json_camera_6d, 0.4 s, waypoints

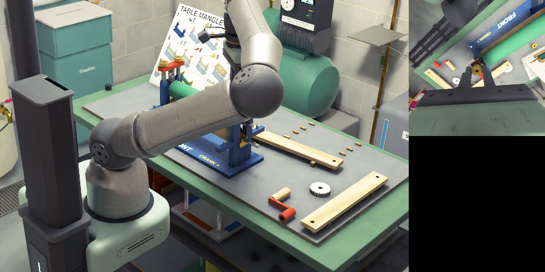R 80 -118 1527, -2 87 50, -24 -49 84, 25. Base. Camera 904, 2 -87 -50
{"arm": {"position": [0.080, -0.118, 1.527], "rotation": [-0.970, 0.102, -0.221, -0.242, -0.487, 0.839], "gripper": 0.025}, "base": [0.000, 0.000, 0.000]}

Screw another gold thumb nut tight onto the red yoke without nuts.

{"arm": {"position": [0.080, -0.109, 1.532], "rotation": [-0.970, 0.102, -0.221, -0.242, -0.487, 0.839], "gripper": 0.000}, "base": [0.000, 0.000, 0.000]}
